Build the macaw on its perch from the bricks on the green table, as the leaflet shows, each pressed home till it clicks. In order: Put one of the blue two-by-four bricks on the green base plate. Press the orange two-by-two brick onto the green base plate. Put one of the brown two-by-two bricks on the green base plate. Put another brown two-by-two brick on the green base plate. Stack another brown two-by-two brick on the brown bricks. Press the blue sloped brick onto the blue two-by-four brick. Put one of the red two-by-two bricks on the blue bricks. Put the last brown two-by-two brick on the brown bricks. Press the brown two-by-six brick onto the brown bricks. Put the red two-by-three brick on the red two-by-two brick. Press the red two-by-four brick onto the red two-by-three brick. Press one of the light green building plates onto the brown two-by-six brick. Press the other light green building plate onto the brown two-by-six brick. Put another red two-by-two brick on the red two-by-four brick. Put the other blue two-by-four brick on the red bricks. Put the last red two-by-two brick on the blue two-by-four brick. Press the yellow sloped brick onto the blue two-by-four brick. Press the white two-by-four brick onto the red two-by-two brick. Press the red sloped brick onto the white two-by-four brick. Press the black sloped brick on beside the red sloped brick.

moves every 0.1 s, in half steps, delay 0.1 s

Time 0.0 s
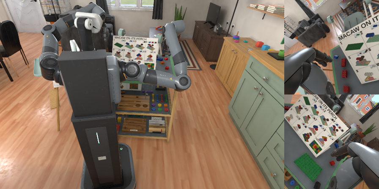C536 R546608536499600500482500598096t517487622i529606624m506607625r482607621e558622449 L425600584500600501517501401096t517513622i529394623m506393625r482393621e358574509

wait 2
Rr501490501
Rr504458495
Rr505437468
Rr503450449
Rr501478455
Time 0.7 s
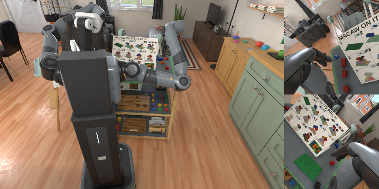C536 R546608536499600500482500598096t517487622i529606624m506607625r486562613e558622449 L425600584500600501517501401096t517513622i529394623m506393625r482393621e358574509

hold
Rr500500492
hold
L496506495498498499500
